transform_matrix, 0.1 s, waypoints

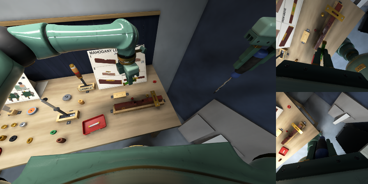R 333 -373 432, 0 -2 -100, -30 -95 2, 29. L 420 17 286, 0 0 -100, -91 -42 0, 10. Base. Head -4 54. Camera 108 -5 628, 58 -4 -81, -6 -100 0
right matrix: 0.953 -0.303 0.003 0.333 -0.303 -0.953 -0.021 -0.373 0.010 0.019 -1.000 0.432; gripper: 0.029
left matrix: 0.416 -0.909 0.002 0.420 -0.909 -0.416 0.001 0.017 0.000 -0.002 -1.000 0.286; gripper: 0.010
base: 0.000 0.000 0.000
head: -0.063 0.950

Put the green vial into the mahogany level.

right matrix: 0.953 -0.303 0.003 0.333 -0.303 -0.953 -0.020 -0.372 0.009 0.018 -1.000 0.433; gripper: 0.000
left matrix: 0.435 -0.901 0.006 0.424 -0.900 -0.435 -0.011 -0.016 0.013 0.000 -1.000 0.269; gripper: 0.008
base: 0.000 -0.001 0.000
head: -0.064 0.949
